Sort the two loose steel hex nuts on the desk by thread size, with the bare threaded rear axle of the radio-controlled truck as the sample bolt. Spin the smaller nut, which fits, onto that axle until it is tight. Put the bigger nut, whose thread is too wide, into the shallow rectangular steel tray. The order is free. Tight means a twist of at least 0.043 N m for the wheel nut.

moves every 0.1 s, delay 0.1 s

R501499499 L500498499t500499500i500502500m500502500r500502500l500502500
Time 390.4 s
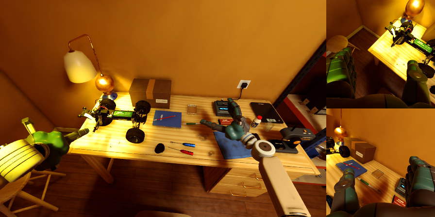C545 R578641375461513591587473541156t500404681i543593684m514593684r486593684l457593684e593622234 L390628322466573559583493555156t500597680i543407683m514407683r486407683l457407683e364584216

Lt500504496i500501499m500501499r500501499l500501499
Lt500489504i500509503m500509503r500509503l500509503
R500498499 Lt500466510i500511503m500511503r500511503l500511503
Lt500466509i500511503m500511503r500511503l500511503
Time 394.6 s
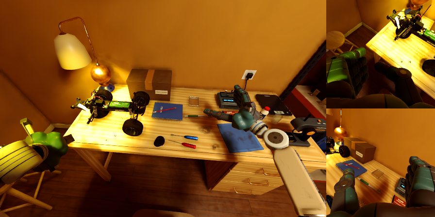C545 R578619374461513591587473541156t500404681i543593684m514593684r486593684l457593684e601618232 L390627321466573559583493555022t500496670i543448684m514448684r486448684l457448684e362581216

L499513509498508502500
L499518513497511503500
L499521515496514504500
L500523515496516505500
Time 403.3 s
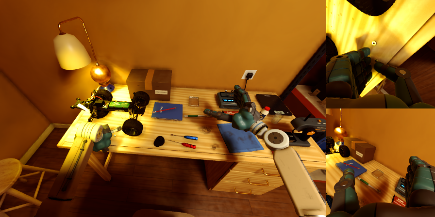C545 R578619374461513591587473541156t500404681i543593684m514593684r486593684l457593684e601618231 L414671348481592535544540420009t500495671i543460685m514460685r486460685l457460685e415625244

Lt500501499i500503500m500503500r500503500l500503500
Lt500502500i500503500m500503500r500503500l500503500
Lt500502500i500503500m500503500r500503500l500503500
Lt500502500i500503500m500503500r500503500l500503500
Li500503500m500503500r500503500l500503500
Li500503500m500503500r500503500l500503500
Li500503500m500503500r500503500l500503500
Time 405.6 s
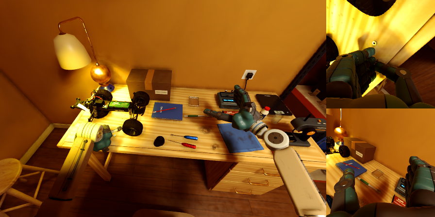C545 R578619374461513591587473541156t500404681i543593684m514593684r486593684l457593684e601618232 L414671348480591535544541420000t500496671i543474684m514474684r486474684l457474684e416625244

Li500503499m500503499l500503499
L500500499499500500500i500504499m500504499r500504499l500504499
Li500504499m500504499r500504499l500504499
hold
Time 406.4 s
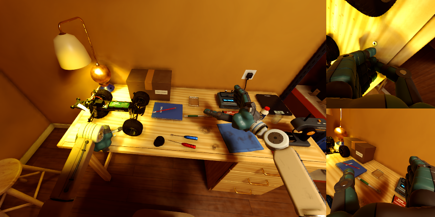C545 R578619374461513591587473541156t500404681i543593684m514593684r486593684l457593684e601618232 L414671349479591536544542420000t500496670i543477684m514477684r486477684l457477684e417625244

Lt500498498
Lt500497498i500503499m500503499r500503499l500503499
hold
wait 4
L500500498
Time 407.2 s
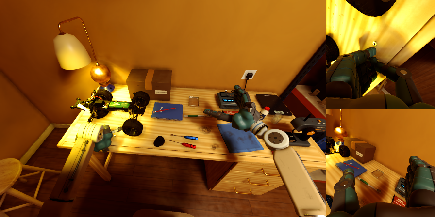C545 R578619374461513591587473541156t500404681i543593684m514593684r486593684l457593684e601618232 L414671349479591536543542420000t500496670i543477684m514477684r486477684l457477684e416625244

hold
L499499498
hold
Lt500499500
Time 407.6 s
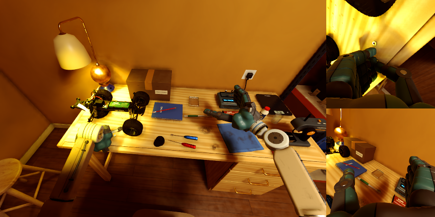C545 R578619374461513591587473541156t500404681i543593684m514593684r486593684l457593684e601618232 L414671348479591536543542420000t500496670i543478683m514478684r486478683l457478683e416625244

L500499500t500498500
L500498500
Li500501500m500502500r500501500l500501500
Lm500501500
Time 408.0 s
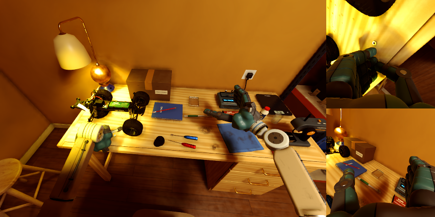C545 R578619374461513591587473541156t500404681i543593684m514593684r486593684l457593684e601618232 L414671348479591536543541420000t500497671i543478683m514478683r486478683l457478683e416625244

Lt500496498i500501500
L499498499
hold
L500497499
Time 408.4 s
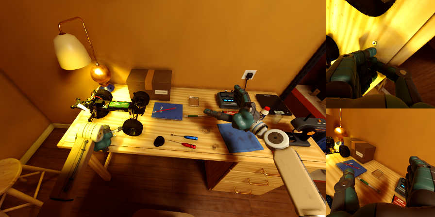C545 R578619374461513591587473541156t500404681i543593684m514593684r486593684l457593684e601618231 L414671348479591535543541420000t500496671i543478684m514478684r486478684l457478684e416625244

hold
L500497499
L499496499
L499494499
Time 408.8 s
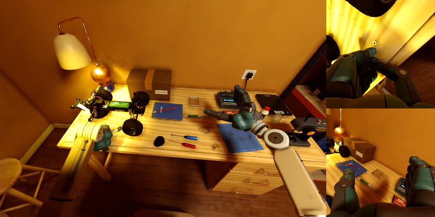C545 R578619374461513591587473541156t500404681i543593684m514593684r486593684l457593684e601618231 L414670348479591535543541420000t500496671i543478684m514478684r486478684l457478684e416625244

L500493499
L500493500
hold
L499498499
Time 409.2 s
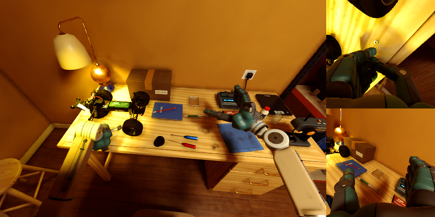C545 R578619374461513591587473541156t500404681i543593684m514593684r486593684l457593684e601618231 L414668348479591536543541420000t500496671i543478684m514478684r486478684l457478684e416625245

hold
hold
L499495499501497497500
L499492499501494493500
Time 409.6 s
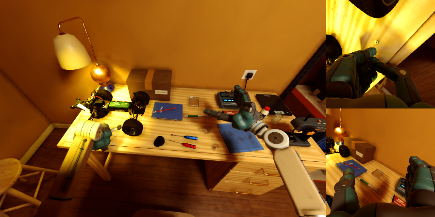C545 R578619374461513591587473541156t500404681i543593684m514593684r486593684l457593684e601618231 L414667348479591535544541420000t500496671i543478684m514478684r486478684l457478684e415625245

L499490499501492490500
L498488500502491488500
L497487500502490487500
L497487499502489486500
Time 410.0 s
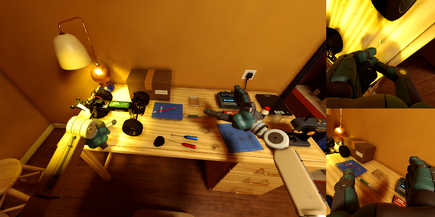C545 R578619374461513591587473541156t500404681i543593684m514593684r486593684l457593684e601618231 L413663348489593536560535428000t500496671i543478684m514478684r486478684l457478684e407622246

L497488500502489485500
L496488500502489485500
L495489500502489486500
L496489500502489486500
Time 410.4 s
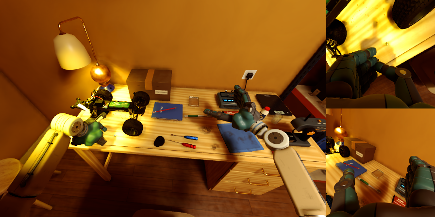C545 R578619374461513591587473542156t500404681i543593684m514593684r486593684l457593684e601618231 L412658349503593538578522441000t500496671i543478684m514478684r486478684l457478684e393615245

L496490500502490486500
L495491500502489485500
L494491500503489485500
L494492500503489486500
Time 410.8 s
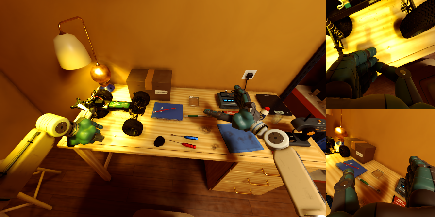C545 R578619374461513591587473542156t500404681i543593684m514593684r486593684l457593684e601618231 L411655349516589542590505456000t500496671i543478684m514478684r486478684l457478684e381607242

L494493499502489486500
L494493500502489486500
L494493501503489486500
L494494500503489486500
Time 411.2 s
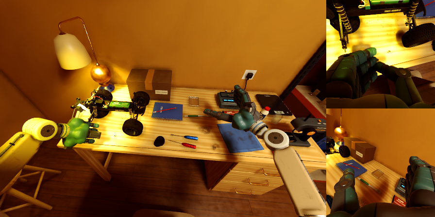C545 R578619374461513591587473542156t500404681i543593684m514593684r486593684l457593684e601618232 L408652350527583549595486472000t500496671i543478684m514478684r486478684l457478684e373599238

L494495500502489486500
L494495500502489486500
L494496500502489487500
L494497500502489486500
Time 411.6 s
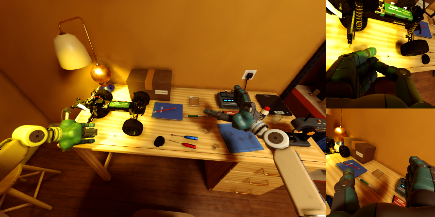C545 R578619374461513591587473542156t500404681i543593684m514593684r486593684l457593684e601618232 L405651351535575556593466488000t500496671i543478684m514478684r486478684l457478684e368593233

L494497500503489486500
L493497501503488486500
L493498501502488486500
L494498501502489487500
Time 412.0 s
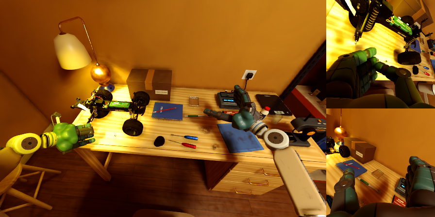C545 R578619374461513591587473542156t500404681i543593684m514593684r486593684l457593684e601618232 L402650352540565565584446502000t500496671i543478684m514478684r486478684l457478684e367591228

L494499500502489487500
L493499500503489486500
L493500501503489486500
L494501501502489486500
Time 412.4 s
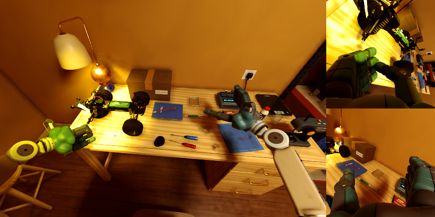C545 R578619374461513591587473542156t500404681i543593684m514593684r486593684l457593684e601618232 L399650353540554574569429513000t500496671i543478684m514478684r486478684l457478684e368592224

L494501501502489487500
L494501501502488487500
L494502500502488486500
L494502500502489486500
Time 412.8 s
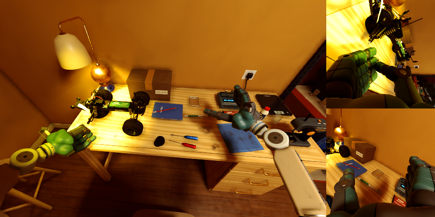C545 R578619374461513591587473541156t500404681i543593684m514593684r486593684l457593684e601618232 L396651354537543582550416522000t500496671i543478684m514478684r486478684l457478684e371596221

L493502500502489486500
L494502501503489487500
L494503501503489487500
L495503501502489487500
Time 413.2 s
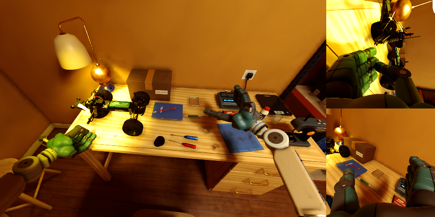C545 R578619374461513591587473541156t500404681i543593684m514593684r486593684l457593684e601618232 L393653355531533589526407525000t500496671i543478684m514478684r486478684l457478684e376600218

L496503501501490489500
L497502500501492491500
L497501499501495493500
L498501499501497495500
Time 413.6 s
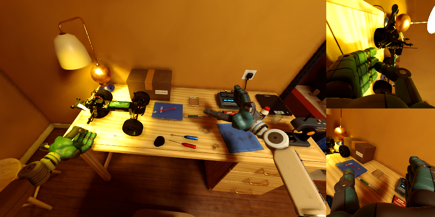C545 R578619374461513591587473541156t500404681i543593684m514593684r486593684l457593684e601618232 L391654355523527594507404526000t500496671i543478684m514478684r486478684l457478684e381605217

L499500499501498498500
hold
hold
L501498499
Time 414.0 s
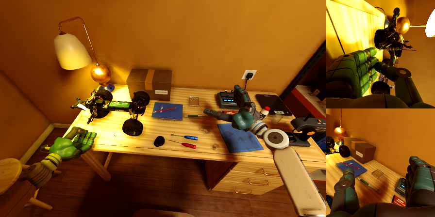C545 R578619374461513591587473541156t500404681i543593684m514593684r486593684l457593684e601618232 L390655356522525594504403525000t500496671i543478684m514478684r486478684l457478684e382606217

hold
L499498502500499500500
L496499507
L494500511500498500500
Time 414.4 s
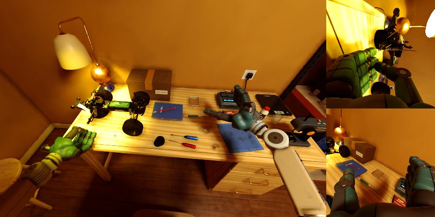C545 R578619374461513591587473541156t500404681i543593684m514593684r486593684l457593684e601618232 L390655357521525594504403525000t500496671i543478684m514478684r486478684l457478684e382606217

L494500512500497500500
L495499510
L496499506500499500500
L498499503500499500500
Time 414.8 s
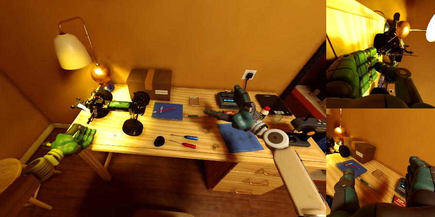C545 R578619374461513591587473541156t500404681i543593684m514593684r486593684l457593684e601618232 L388655362518525595503403525000t500496671i543478684m514478684r486478684l457478684e383607222

L499499500
hold
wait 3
L501498498
hold
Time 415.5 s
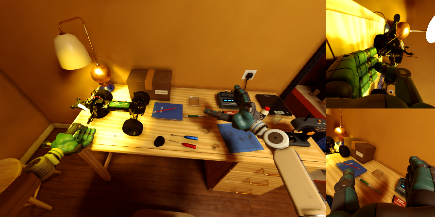C545 R578619374461513591587473541156t500404681i543593684m514593684r486593684l457593684e601618232 L387656362518526595502403526000t500496671i543478684m514478684r486478684l457478684e383608223

hold
hold
L500499500
L500499502
L500499502
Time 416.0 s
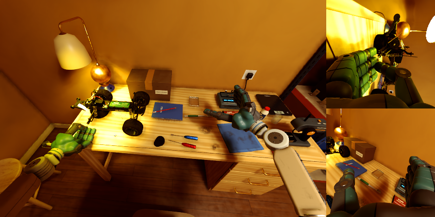C545 R578619374461513591587473541156t500404681i543593684m514593684r486593684l457593684e601618232 L387656362518526595502403526000t500496671i543478684m514478684r486478684l457478684e383608223

L501498502
L501498501
hold
L500498500
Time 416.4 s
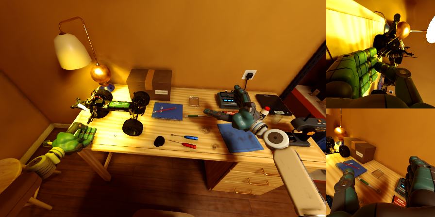C545 R578619374461513591587473541156t500404681i543593684m514593684r486593684l457593684e601618232 L387656364518526595502403526000t500496671i543478684m514478684r486478684l457478684e383608224

hold
L500498500
L500499500
hold
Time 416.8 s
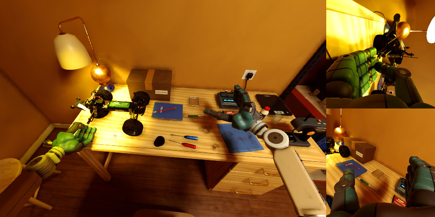C545 R578619374461513591587473541156t500404681i543593684m514593684r486593684l457593684e601618232 L387656364518526595502403526000t500496671i543478684m514478684r486478684l457478684e383608225

L501498500
hold
L501498500
Lt500501500
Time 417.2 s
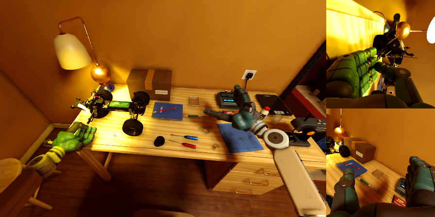C545 R578619374461513591587473541156t500404681i543593684m514593684r486593684l457593684e601618232 L387656365518526595502403526000t500495670i543478684m514478684r486478684l457478684e383608225

L500498500
hold
hold
Lt500505503i500498500m500498500r500498500l500498500
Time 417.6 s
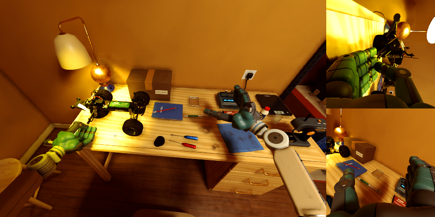C545 R578619374461513591587473541156t500404681i543593684m514593684r486593684l457593684e601618232 L387656365518526595502403526000t500495670i543478684m514478684r486478684l457478684e383608225

hold
Lt500505503
Lt500505503i500499500m500499500r500499500l500499500
Lt500505503
Lt500505503
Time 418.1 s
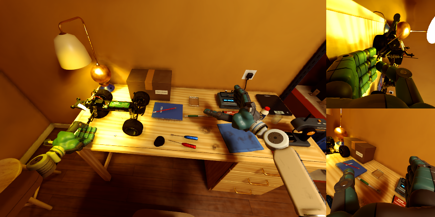C545 R578619374461513591587473541156t500404681i543593684m514593684r486593684l457593684e601618232 L387656365518526595502403526000t500500673i543477684m514477684r486477684l457477684e383608225

Lt500505502
Lt500504502
Lt500504502
Lt500504501
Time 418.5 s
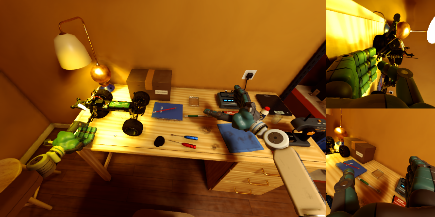C545 R578619374461513591587473541156t500404681i543593684m514593684r486593684l457593684e601618232 L387656365518526595502403526003t500505676i543476684m514476684r486476684l457476684e383608225

hold
Lt500503501
L500498498t500508502
L500498492t500508502
L499498486t500508502
L499498486500502503500t500508502
